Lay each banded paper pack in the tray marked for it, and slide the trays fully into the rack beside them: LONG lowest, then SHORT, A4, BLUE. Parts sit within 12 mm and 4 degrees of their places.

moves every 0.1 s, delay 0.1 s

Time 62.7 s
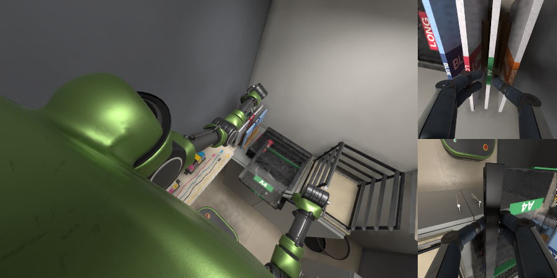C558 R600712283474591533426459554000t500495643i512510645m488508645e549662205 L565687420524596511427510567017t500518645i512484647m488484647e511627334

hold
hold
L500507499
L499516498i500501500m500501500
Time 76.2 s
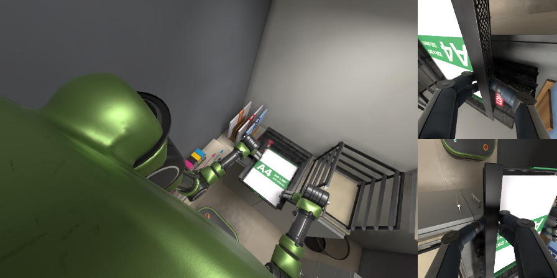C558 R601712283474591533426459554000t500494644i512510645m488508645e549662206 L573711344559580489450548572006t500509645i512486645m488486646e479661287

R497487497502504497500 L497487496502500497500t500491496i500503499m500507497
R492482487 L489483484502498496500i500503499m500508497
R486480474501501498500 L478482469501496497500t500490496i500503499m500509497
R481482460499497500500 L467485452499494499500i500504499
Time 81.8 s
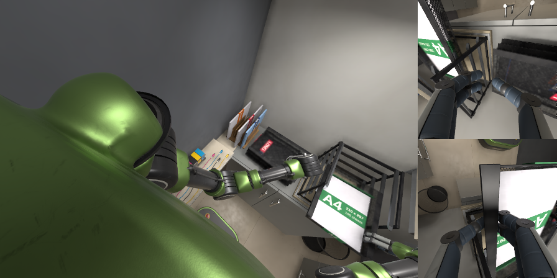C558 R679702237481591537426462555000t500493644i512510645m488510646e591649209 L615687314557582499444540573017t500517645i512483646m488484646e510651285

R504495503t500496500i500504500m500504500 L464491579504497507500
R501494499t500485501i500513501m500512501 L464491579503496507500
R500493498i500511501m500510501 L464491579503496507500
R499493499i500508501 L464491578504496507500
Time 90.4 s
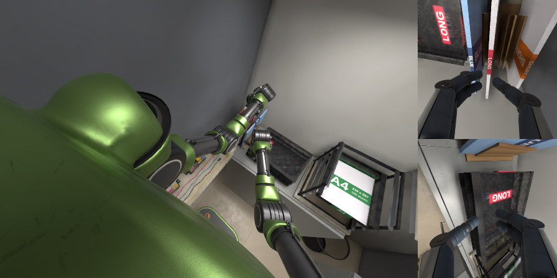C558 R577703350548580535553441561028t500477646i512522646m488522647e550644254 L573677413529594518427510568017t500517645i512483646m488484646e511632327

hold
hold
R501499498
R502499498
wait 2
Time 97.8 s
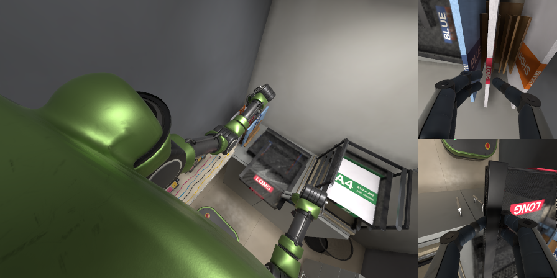C558 R601714283474591533426459554000t500494643i512510643m488507645e549662206 L573678413529594518427510568017t500517645i512483646m488484646e511632327

L499517499t500496500i500503500m500504500
L499525499i500504500
L499525499t500495500i500504500m500504500
L499518499t500495500i500504500m500505500
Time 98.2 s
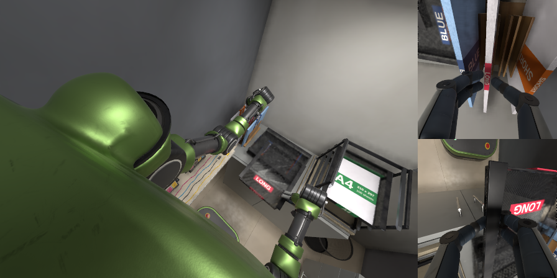C558 R601714283474591533426459554000t500494643i512510643m488507645e549662206 L573683413529594518427510568011t500514645i512486646m488487646e511633327

Lt500495500i500504500
Lt500501500i500505500m500500501
Lt500494497i500504498m500505498
Lt500483491i500513494m500514493
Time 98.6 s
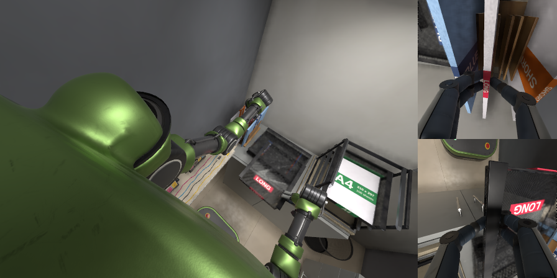C558 R601714283474591533426459554000t500494643i512510643m488507645e549662206 L573686413529594518427510568007t500513646i512488647m488488647e511633327

Lt500472484i500520490m500522489
Rt500520490m500480488 Lt500472483i500522489m500523488
L499497499
L499494498i500522489
L499488499m500523488
L500477499
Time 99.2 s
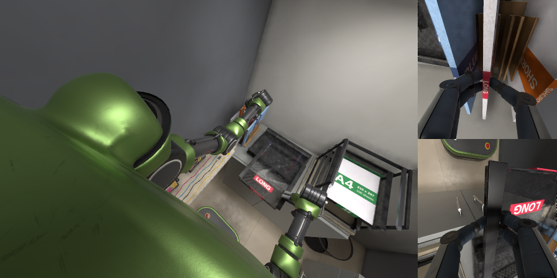C558 R600714283474591533426459554000t500494643i512510643m488507645e549662206 L573686413529594518427510568004t500510644i512489646m488489646e511633327

L500462499
L500444499
Ri500482490 L499427498
L499415498
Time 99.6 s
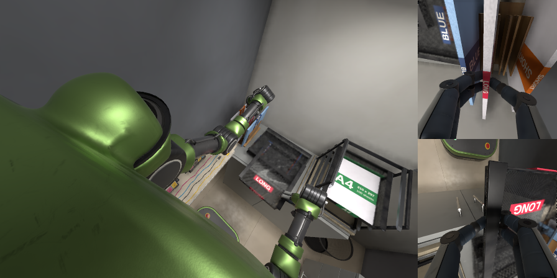C558 R600714283474591533426460554000t500494643i512510643m488507645e549662205 L573678413529594518427510568004t500510644i512489646m488489646e511632327

L499409497499499499500
L499407497498499498500
L499407496497499496500
L498414493493500491500
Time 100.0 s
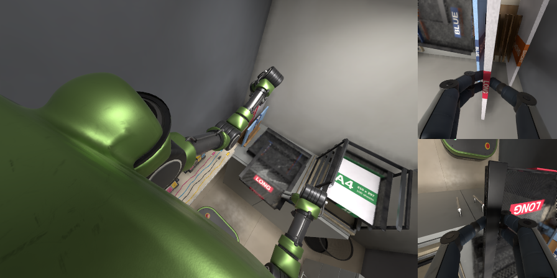C558 R600714283474591533426459554000t500494643i512510643m488507645e549662205 L573649413530594517427511567004t500510644i512489646m488489646e515625332

L498425490490501486500
L499453483485502480500
L502483474482503477500
L509510459482503476500t500474485i500523488
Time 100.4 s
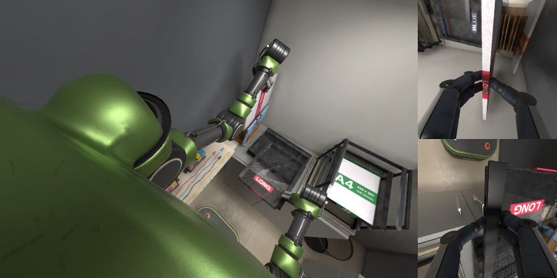C558 R600714283474591533426459554000t500494643i512510643m488507645e549662205 L573629410541591509429526566003t500510644i512489646m488489646e515619337

L517526445483503478500
R500499499 L523534433485503482500
L526537426488503486500t500475486m500525487
L526536422490503488500
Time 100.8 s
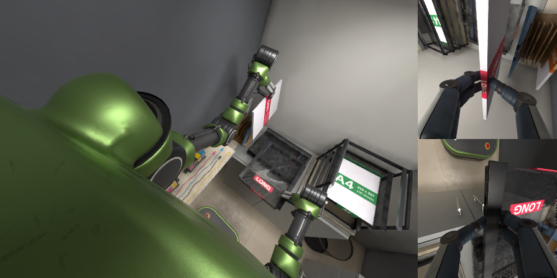C558 R601714283474591533426460554000t500494643i512510643m488507645e549662205 L578634395561579492441553561003t500509644i512489646m488489647e510629332

L523535420491503490500
L517532418492502491500
Rt500519490m500479488 L510529416493502493500
L501525414494502494500
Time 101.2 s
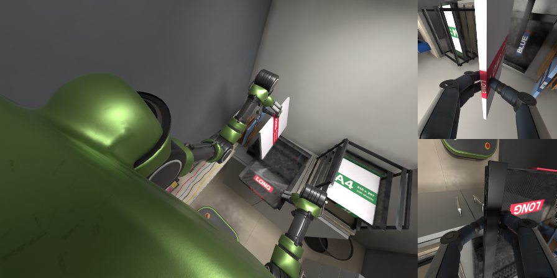C558 R600714283474591533426459554000t500494643i512510643m488507645e549662206 L586646372569570483449565557004t500509643i512489646m488488647e506642318

L494521413495502494500
L488519415496501495500t500476487i500524487m500526485
L485520422496501496500
L487521438497501497500
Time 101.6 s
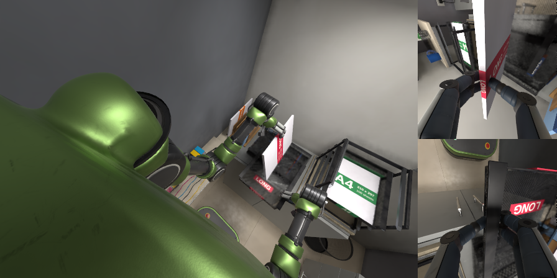C558 R601714283474591533426459554000t500494643i512510643m488507645e549662206 L586653345573565478453570554004t500509643i512489647m488488647e497653302

L490521456
L494516475
hold
L498503495499500499500
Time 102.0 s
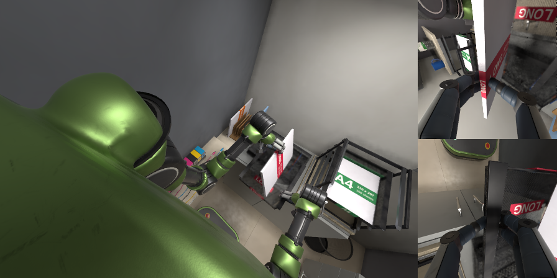C558 R601714284474591533426459554000t500494643i512510643m488507645e550662206 L583661328574563477455572552004t500509643i512489647m488488647e488659291

L498499498
hold
Lt500477488m500527484
Rt500518491i500481489 L499498499
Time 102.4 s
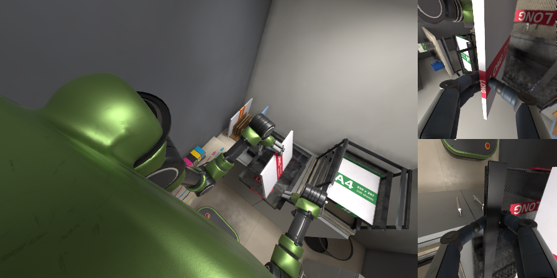C558 R601714284474591533426459554000t500494643i512510643m488507645e549662206 L582661328574563476455573552004t500509643i512489647m488488647e487659291

L504498499499501500500
L510497499498502500500
L514497499497503501500
L514498499497503501500
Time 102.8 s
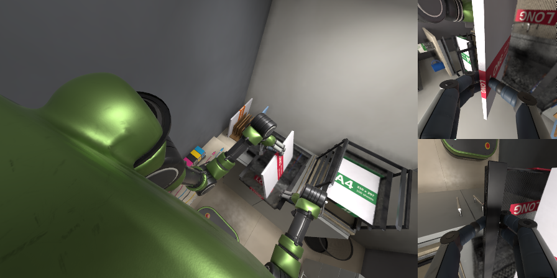C558 R601714284474591533426459554000t500493643i512510643m488507645e550662206 L584661328574563475455573552004t500509643i512489647m488488647e489658291

L511502498
L506507497
L503511496
L502512497
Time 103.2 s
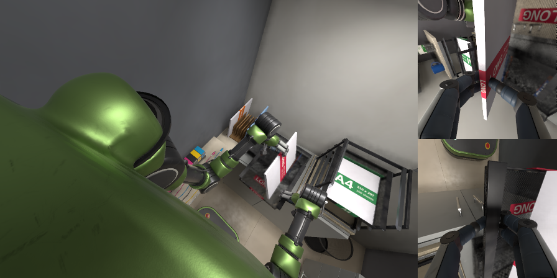C558 R601714284474591533426459554000t500493643i512510643m488507645e549662206 L588662327572563472456573552004t500509643i512489647m488488647e492657293

L504510499t500478489i500525486
L507507501
L507510500
L505515499
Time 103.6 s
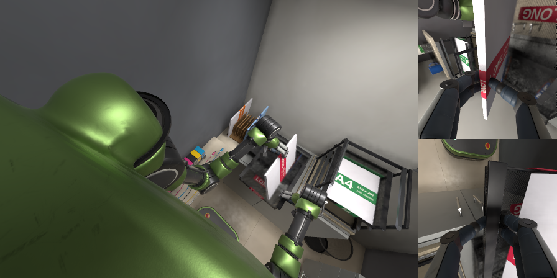C558 R601714284474591533426459554000t500493643i512510643m488507645e549662206 L590666327572563472456573552004t500509643i512489646m488488647e492657292

L496524501498498501500
L486531505497495502500
L480536510495493503500
L478538513493493503500
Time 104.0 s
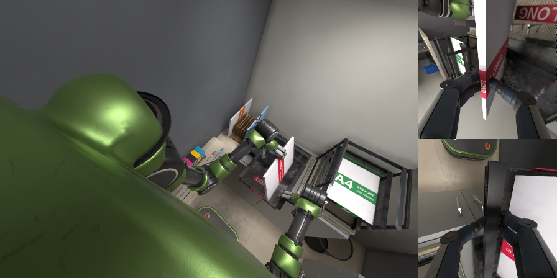C558 R601714284474591533426459554000t500493643i512510643m488507645e549662206 L589674328572564473453573549004t500509643i512489646m488488647e490658292

L482538513493493503500
L486537510495494505500t500482492i500518491m500520490
L490534507504499508500t500493497i500506498m500506498
L492532505513504510500t500499499i500498501m500498501
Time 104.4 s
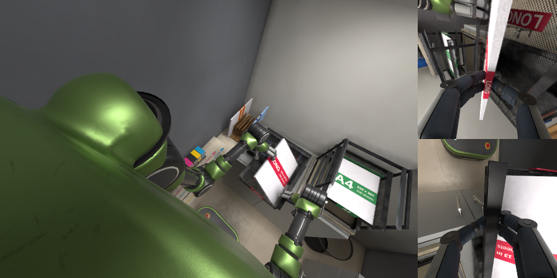C558 R601715284474591533426460554000t500493643i512510643m488507645e550662206 L584686332571565474447574541004t500512645i512491645m488490645e486659290

L492531504516506511500t500500499i500496501m500496501
L493529504516504512500t500497498i500498501m500498501
L492527504513502511500t500497498i500498500m500497500
L493525503511501510500t500500498i500497500m500495500
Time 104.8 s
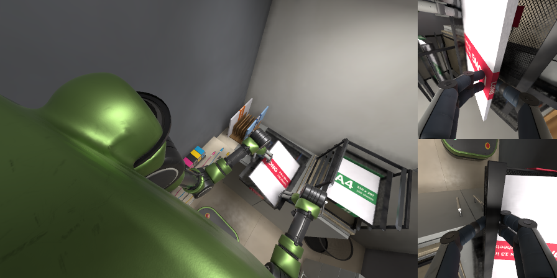C558 R601715284474591533426460554000t500493643i512510643m488507645e549662206 L581696334562576482442561554011t500516646i512487646m488488646e485660289

L493522502508501508500t500507499i500489500m500489501
L494518502505500506500t500508499i500489500m500490501
L493511503t500507499i500490500
L493504505t500505499i500497500
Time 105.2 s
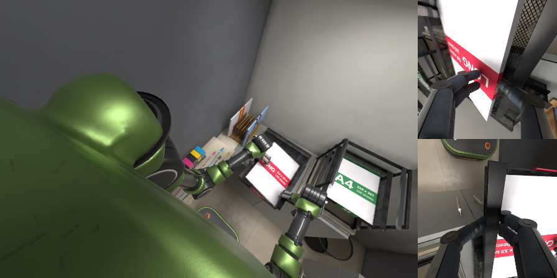C558 R601715284474591533426459554000t500493643i512510643m488507645e549662206 L579704335555583488437551559032t500526645i512476647m488478647e485660288

L492498507i500501500
L490496508501500500500t500502500
L488497509
L488498511501501500500t500504501i500501500m500501499
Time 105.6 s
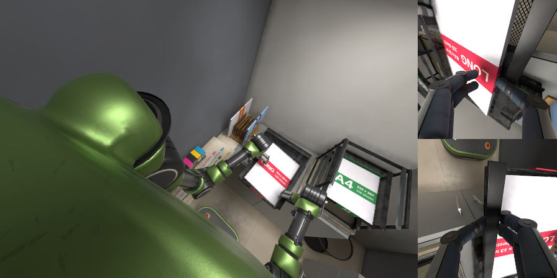C558 R601715284474591533426459554000t500493643i512510643m488507645e549662206 L577703338555583488437550559031t500524644i512476647m488477647e485660288

L491499516503504498500t500496500i500505499m500506498
L494501522506509496500t500488497i500511497m500512496
L498505527508513494500t500479492i500518494m500518494
L499508528509514493500t500480492i500516494
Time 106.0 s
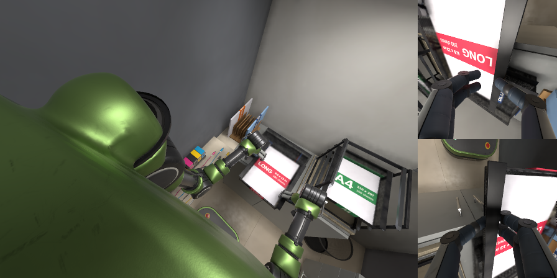C558 R601715284474591533426460554000t500493644i512510643m488507645e550662206 L575703343556582488441549564018t500519643i512483645m488484644e484660289

L499507521507511494500t500508504i500492503m500491503
hold
L499501504i500486505
Rt500518491i500480488
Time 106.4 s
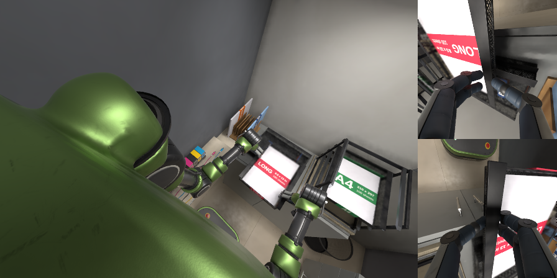C558 R601715284474591533426460554000t500493644i512510643m488507645e550662206 L575706349559579487452548573020t500519644i512482646m488482646e483660290

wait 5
L500499499
hold
hold
L503506498499500501500
L505514497498500502500t500496500i500504500m500504500
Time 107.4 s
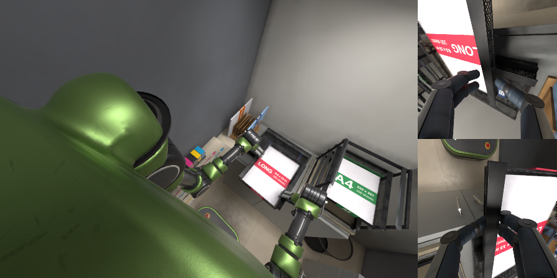C558 R601715284474591533426460554000t500493644i512510643m488507645e550662206 L575706349559579487452548574027t500523646i512479647m488479646e483660290

L508520497t500495500i500505500
L508520497t500495500i500505500m500505500
L505515498t500495500i500501500m500505500
Lt500495500m500502500
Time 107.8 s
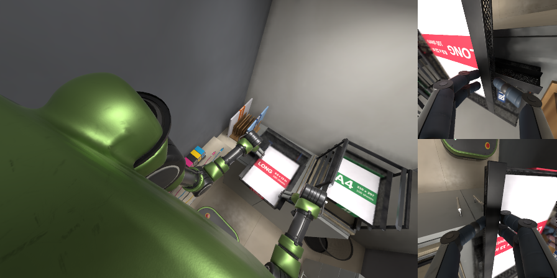C558 R601715284474591533426460554000t500493644i512510643m488507645e550662206 L577711349558580486451548573020t500518646i512481647m488482646e485659291

Lt500495500m500499500
L500500499t500495500
Lt500495500
Lt500495500
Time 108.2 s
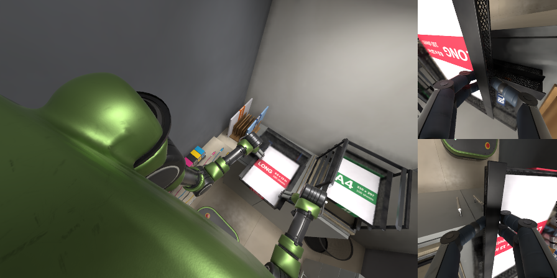C558 R601715284474591533426460554000t500493644i512510643m488507645e550662206 L578713348558580486451548573014t500513646i512481647m488483647e485659291

Lt500495500
Lt500497498i500504499m500503499
Lt500495497i500505498m500505498
Lt500494497i500506498m500506498
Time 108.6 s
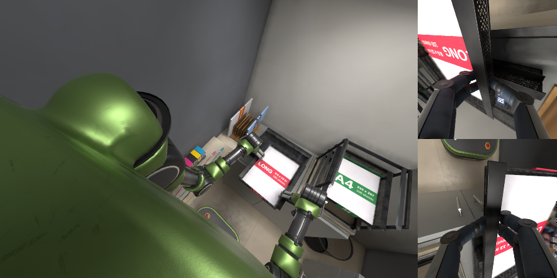C558 R601715284474591533426460554000t500493644i512510643m488507645e550662206 L578713348558580486451548573010t500509646i512482647m488483646e485659291

Lm500505499
R499498499 L500498499t500494498i500503499
R499494499501503498500 L500494499501500498500i500503500m500505499
R498489497502505497500 L498489497502500496500t500493497i500503499m500506498
R493485490501506496500 L490485488502498495500t500492496i500503499
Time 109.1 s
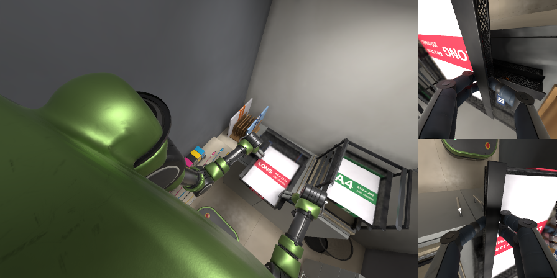C558 R601714283475591533427460555000t500493644i512510643m488507645e549662205 L578713348558580486452548573005t500508645i512487645m488485646e484659291

R487483479501505497500 L480483476502497495500t500491496i500504499m500507498
R480484465499501499500 L468486459500495497500t500490496m500508497
R475486453498497501500 L460490446498493500500t500490496i500505499m500510497
R475488444497494503500t500518491i500482489m500478486 L457494436497492502500i500505498m500511496
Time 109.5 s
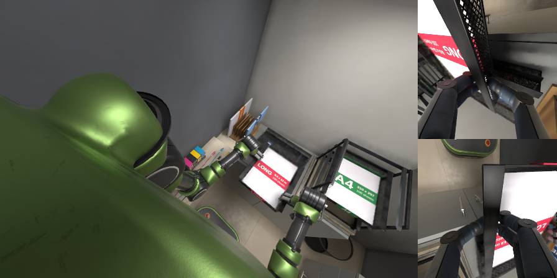C558 R598710278479592534428462558000t500493644i512509642m488507645e545663200 L574709343562578489452549573004t500507644i512488645m488484647e477661285

R476490439497492504500 L458496430496492503500t500489495i500506498
R482494435497492504500 L465499426496492503500
R490497433497492504500 L474501424496493503500t500487494i500507497m500512495
R503502430498493504500 L489505423496494503500
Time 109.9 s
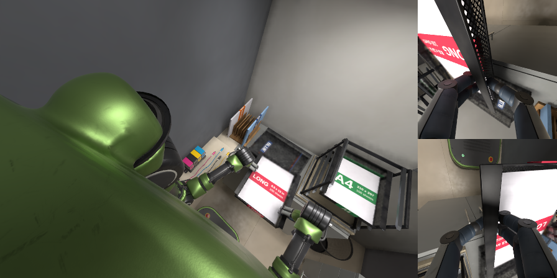C558 R591707261474592529425462554000t500493644i512508642m488507645e536662190 L561708323560579492444549567003t500507644i512489645m488485647e462663274

R516507430498494503500 L505508424497496502500t500486493i500508497m500513494
R531512433 L525512430
R543515438499499501500 L541515437t500485492i500509496m500514493
R551517442500501500500i500483490 L553516443499501499500
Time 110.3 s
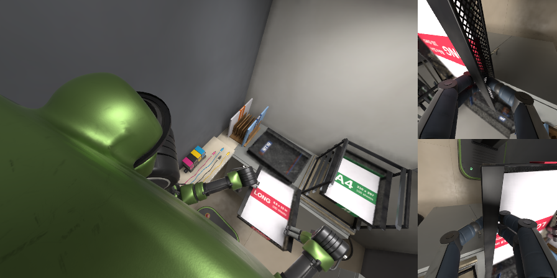C558 R594709240469592525423460550000t500493644i512508642m488507645e527660187 L561710300558581494438549562002t500507644i512489645m488485647e456662274

R555517444501502499500 L560515447500502498500t500484492i500510496m500516493
R556517445502503498500 L563514449501504497500
R556516446503503497500 L564512450502505496500t500483491i500511495m500517492
R556515447503504496500 L565511451502505496500
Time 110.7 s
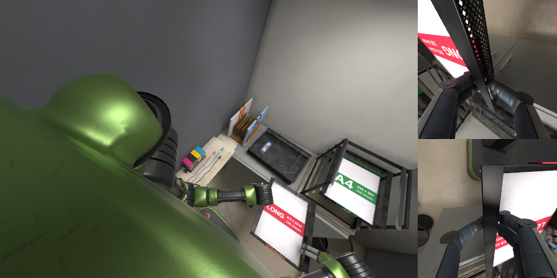C558 R610714223470592526424460551000t500493644i512508642m488507645e530662195 L578716283558581494439549563002t500506644i512489645m488485647e469663276

R556515448504505496500 L566510453502505496500t500481490i500512495m500518491
R556515449504505495500 L567508455503506495500
R554514451504505495500 L566507457503506495500t500480489i500513494m500519491
R547512458504505496500 L558505463503506495500m500520491
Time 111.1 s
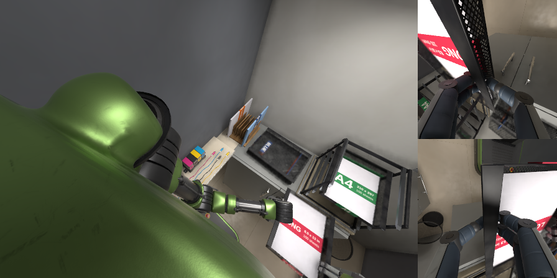C558 R630720205475592532425461554000t500492644i512508642m488507645e545663199 L601720267561579493445548568001t500506644i512490645m488486646e494658271

R537509466504504497500i500484491 L546503470502504496500t500479488i500514494m500521490
R523505479 L529500481501503497500
R511501489 Lt500478487i500515493m500522489
L504497497500501498500
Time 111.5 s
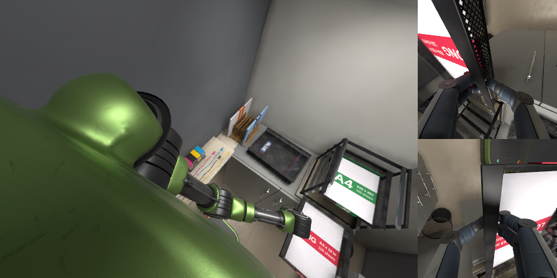C558 R640723195479591535426462555000t500492644i512508642m488507645e553662198 L614722259563578493449548571001t500506644i512490645m488486646e504653268

R500498500 Lt500477486i500516492m500523488
hold
Lt500476485i500518491m500524487
R499499501501500499500
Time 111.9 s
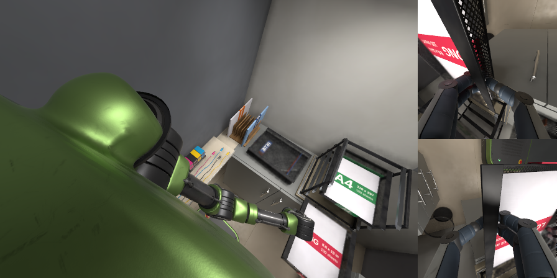C558 R642723194480591535426462556000t500493644i512508642m488507645e554662197 L616722257563577493449548572001t500506643i512490645m488486646e506652267

R500500503502500497500 L501498503500501496500
R501500506503500495500 L502498506502501494500
R504500510504500494500 L504498509502501492500
R507500514504500494500 L506498513502500492500
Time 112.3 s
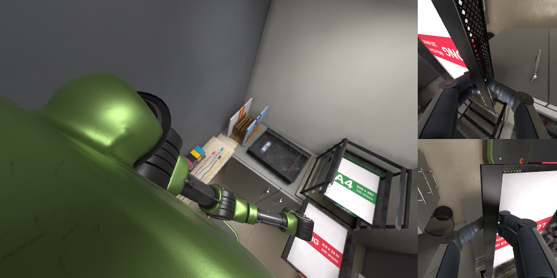C558 R642724195482591536425463555000t500493644i512508642m488507645e553662198 L616722258564576493451548573001t500505643i512490645m488486646e506653267

R511501518 L511499518
R515501522 L516500522501500496500t500477486
R519501525 L520500525
R522501528t500519490i500485492m500478486 L523499528
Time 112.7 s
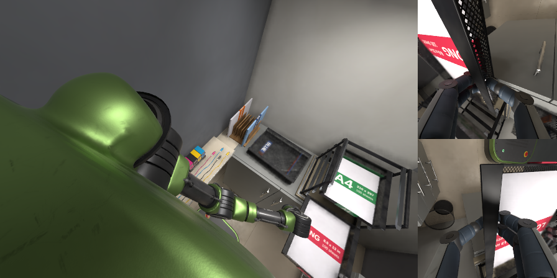C558 R647724200487591539424466555000t500492644i512508642m488507645e555662198 L620723263569573496453549574001t500506643i512490645m488486646e509652269

R526501533 L526499533
R529501538 L529499537t500482491i500514494m500519491
R530501538 L529499538t500494497i500505498m500507497
R527501535 L526499534t500501500i500499500m500499500
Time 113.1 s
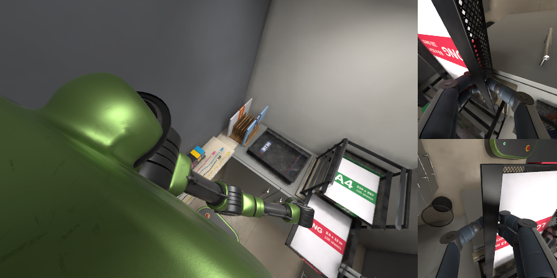C558 R653725208487591539424466555000t500493644i512508642m488507645e561661199 L627723271569573496453548574001t500506643i512490645m488486646e515648270

R518500525 L518499524t500502500i500498500m500498500
L508496514t500502500i500496500m500497500
L495487507t500502499i500495500m500496500
R501497503 L485476506t500504500m500497500
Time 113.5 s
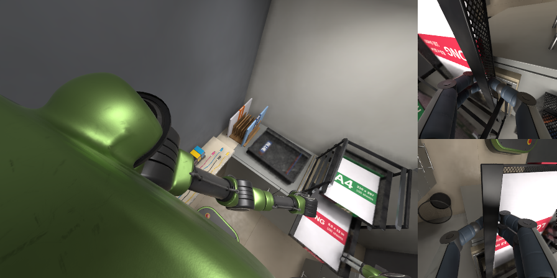C558 R660726216486591539424465554000t500493644i512508642m488507645e567659200 L634723279569572495454549574008t500510645i512488645m488484647e523642273

R506497509 L477467515500500501500t500504500i500499501m500501500
R514497517 L472463529501499502500t500504500
R522497525t500519491m500477485 L469464548502498505500i500508498
R526498531 L467469564503497506500i500503500
